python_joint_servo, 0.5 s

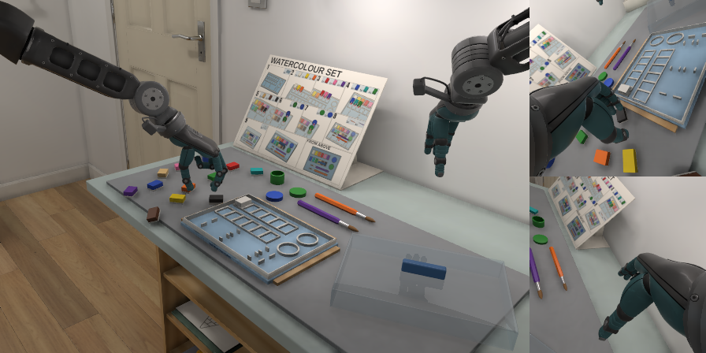R joints 3 84 -66 130 -14 -42 91, 286 -309 179, -1 0 -100, 99 14 -1, 96, tips 15 -12 123, 21 106 124, 4 106 125, -13 107 122. L joints -12 51 -48 108 37 -25 -20, 245 169 60, 0 1 -100, -48 88 1, 37, tips 15 -21 125, 24 -73 126, 6 -73 125, -10 -40 66. Torso joints 556. Base. Camera -618 -257 507, 87 28 -41, 32 -95 3
right.servo_j([0.052, 1.466, -1.149, 2.274, -0.242, -0.724, 1.586])
right.gripper.move(0.096)
right.move_thumb(0.015, -0.012, 0.123)
right.move_index(0.021, 0.106, 0.124)
right.move_middle(0.004, 0.106, 0.125)
right.move_ring(-0.013, 0.107, 0.122)
left.servo_j([-0.217, 0.897, -0.830, 1.888, 0.654, -0.445, -0.358])
left.gripper.move(0.037)
left.move_thumb(0.015, -0.021, 0.125)
left.move_index(0.024, -0.073, 0.126)
left.move_middle(0.006, -0.073, 0.125)
left.move_ring(-0.010, -0.040, 0.066)
torso.move(0.556)
base.move(0.000, 0.000, 0.000)

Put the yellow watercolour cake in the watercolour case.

right.servo_j([0.052, 1.467, -1.149, 2.274, -0.241, -0.725, 1.585])
left.servo_j([0.124, 1.085, -1.197, 1.781, 1.417, -0.368, -1.136])
left.move_thumb(0.014, -0.021, 0.125)
left.move_index(0.024, -0.074, 0.126)
